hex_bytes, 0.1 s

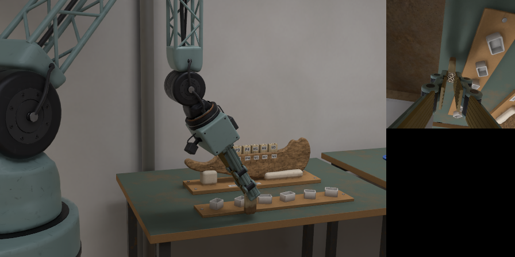R 154 433 1282, 51 84 18, -33 0 94, 15. Base. Camera 516, 0 20 98, 100 -1 0

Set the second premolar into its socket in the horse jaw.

79A85478C77C7FC72CFFF800800800
